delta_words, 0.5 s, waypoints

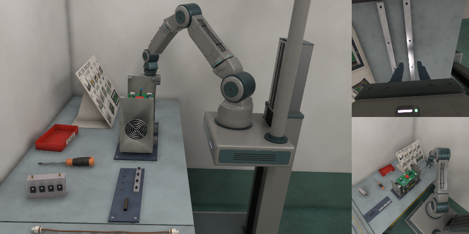R -113 560 1657, 0 100 0, 100 0 4, 36. Base. Camera 639, 2 38 93, 100 -6 0

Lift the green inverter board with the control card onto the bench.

R left 9 up 117 near 56 tipaway 0 open 5 B500500500
